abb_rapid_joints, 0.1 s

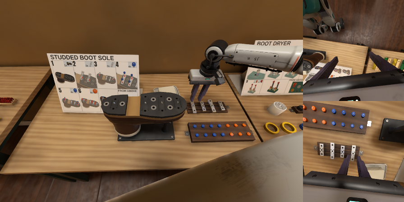R joints 80 63 -96 96 -96 76 -128, 459 -364 806, 0 0 -100, 31 95 0, 28. L joints -10 119 26 108 122 -93 29, 365 380 1088, 0 0 -100, 0 100 0, 128. Torso joints 342. Base. Head -18 52. Camera 141 -23 1304, 59 -19 -79, -31 -95 0
T_ROB_R: MoveAbsJ [80.3,63.1,-95.7,95.5,-95.6,76.1,-128.5], vmax, fine, tool0;
T_ROB_R: g_MoveTo 27.9;
T_ROB_L: MoveAbsJ [-9.7,119.0,25.7,108.4,121.6,-93.4,28.5], vmax, fine, tool0;
T_ROB_L: g_MoveTo 128.0;
Set_torso [341.9];
Set_base [0.0,0.0,0.0];
Set_head [-18.0,52.0];

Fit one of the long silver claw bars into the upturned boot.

T_ROB_R: MoveAbsJ [77.9,62.6,-96.5,94.6,-97.1,73.3,-129.7], vmax, fine, tool0;
T_ROB_L: MoveAbsJ [-9.7,119.0,25.6,108.5,121.6,-93.4,28.6], vmax, fine, tool0;
Set_head [-18.0,51.9];
